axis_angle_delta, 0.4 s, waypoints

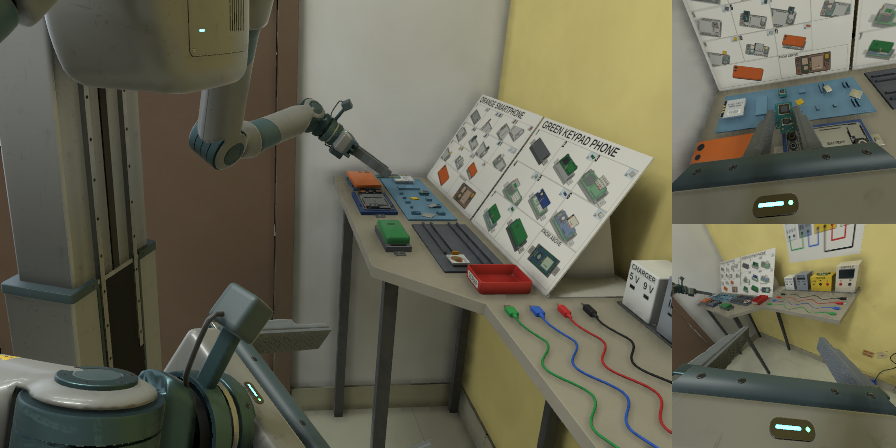R 408 -354 165, 41 85 -34, 77 -52 -36, 128. L 239 803 75, 77 29 -56, 35 -94 -1, 35. Base. Camera 478 -790 470, -21 92 -33, 97 24 4

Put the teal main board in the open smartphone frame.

right position: 0.0 -0.1 0.0
left position: -3.2 -5.3 -2.7; rotation: -0.28 -0.93 0.24 0.4; gripper: 3.4
base: 0.0 0.0 0.0
